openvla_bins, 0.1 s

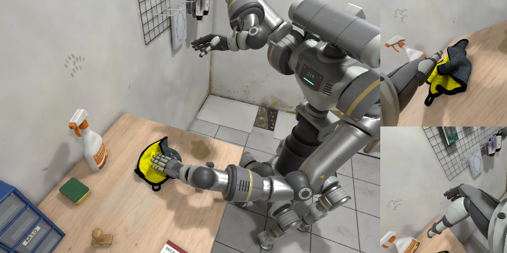R 28 -275 815, -88 46 10, -25 -64 73, 81, tips 13 -10 103, 18 89 104, 3 90 105, -11 90 102, -24 88 86. L -73 178 887, -29 49 82, 74 66 -14, 24, tips 47 -87 62, 22 -118 84, 4 -129 86, -15 -122 82, -33 -102 74. Camera 1653, -1 -71 -71

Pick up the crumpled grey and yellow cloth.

128 128 128 128 128 128 255 128 128 128 128 128 128 128 128 128 128 128 128 128 128 128 128 136 135 128 128 128 76 128 128 128 128 128 128 128 128 128 128 128 128 128 128 128
